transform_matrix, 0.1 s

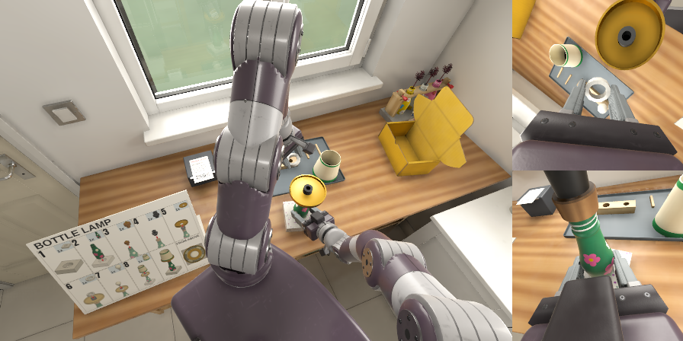R 362 246 71, 15 87 -47, 98 -18 0, 55. L 383 346 267, 32 -13 -94, -95 -1 -32, 43. Base. Head 50 56. Camera -12 57 905, 36 43 -83, 76 -64 0
right matrix: 0.086 0.985 0.153 0.362 0.460 -0.175 0.870 0.246 0.884 -0.005 -0.468 0.071; gripper: 0.055
left matrix: -0.033 -0.946 0.322 0.383 -0.992 -0.008 -0.126 0.346 0.122 -0.324 -0.938 0.267; gripper: 0.043
base: 0.000 0.000 0.000
head: 0.871 0.976

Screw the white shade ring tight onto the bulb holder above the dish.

right matrix: 0.087 0.985 0.152 0.362 0.462 -0.175 0.870 0.246 0.883 -0.006 -0.470 0.071; gripper: 0.043
left matrix: 0.293 -0.922 0.252 0.379 -0.928 -0.338 -0.158 0.332 0.231 -0.188 -0.955 0.283; gripper: 0.037
